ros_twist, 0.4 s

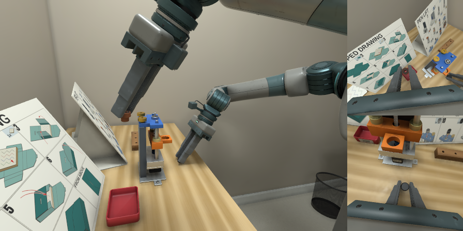R 626 -311 19, 51 -3 -86, -6 -100 0, 29. L 832 -106 273, 44 -33 -84, -60 -80 -1, 22. Base. Camera 836 242 358, -29 -92 -28, -96 29 4

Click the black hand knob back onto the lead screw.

right_twist: {linear: {x: -0.002, y: 0.001, z: 0.032}, angular: {x: 0.00, y: 0.00, z: 0.00}}
right_gripper: {position: 0.000}
left_twist: {linear: {x: 0.000, y: 0.000, z: 0.000}, angular: {x: 0.00, y: 0.00, z: 0.00}}
left_gripper: {position: 0.000}
cmd_vel: {linear: {x: 0.000, y: 0.000}, angular: {z: 0.000}}
